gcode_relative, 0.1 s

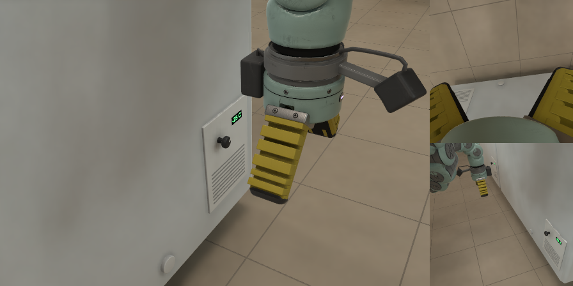R 381 220 458, 0 0 -100, 0 100 0, 87. Camera 260 540 698, 48 -69 -54, -84 -54 -5

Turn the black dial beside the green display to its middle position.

G91 G1 X-0.3 Y-0.1 Z-9.9
